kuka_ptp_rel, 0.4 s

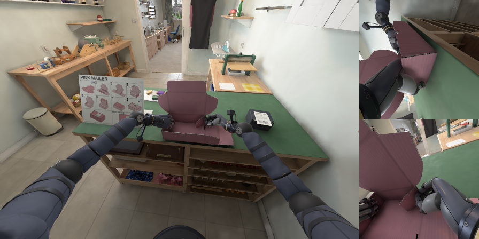R joints 32 32 -30 87 58 -38 52, 661 -134 56, 20 83 -53, 97 -23 0, 0, tips 17 47 117, 21 56 122, 4 58 122, -13 62 122, -27 64 109. L joints 49 32 -51 81 81 -44 -93, 665 94 26, 72 -14 -68, 20 98 0, 4, tips 16 -36 123, 24 -55 124, 5 -55 122, -13 -53 121, -28 -57 109. Torso joints 680. Base. Head 2 42. Camera 132 3 549, 74 3 -67, 3 -100 0

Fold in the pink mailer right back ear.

R: PTP_REL {A1 1.12, A2 -1.53, A3 -0.52, A4 -1.43, A5 -1.01, A6 -0.11, A7 0.25}
R: SET_thumb({thumb_x -0.6, thumb_y -6.4, thumb_z 3.8})
R: SET_index({index_x -0.6, index_y 0.4, index_z 2.3})
R: SET_middle({middle_x 0.0, middle_y -2.1, middle_z 1.2})
R: SET_ring({ring_x 0.0, ring_y -2.5, ring_z 0.0})
R: SET_little({little_x 0.0, little_y -1.5, little_z 0.0})
L: PTP_REL {A1 0.05, A2 -0.06, A3 -0.04, A4 -0.14, A5 0.07, A6 0.00, A7 -0.08}
L: GRIP(0.0)
L: SET_index({index_x -0.4, index_y 1.1, index_z -0.9})
L: SET_ring({ring_x -0.4, ring_y 2.0, ring_z -0.3})
